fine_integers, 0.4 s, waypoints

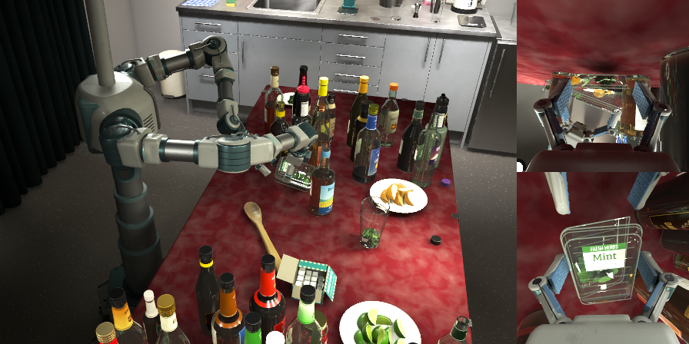R 577 -93 970, -10 44 -89, 43 83 36, 92. L 517 -54 962, 64 -33 -69, 40 91 -6, 85. Camera 215 -1507 1963, 14 81 -57, 98 -17 0
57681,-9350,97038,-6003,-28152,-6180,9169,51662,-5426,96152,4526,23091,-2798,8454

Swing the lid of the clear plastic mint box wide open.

58009,-10319,96476,-6909,-29338,-8514,8196,52193,-4811,96342,5200,23088,-2115,6118
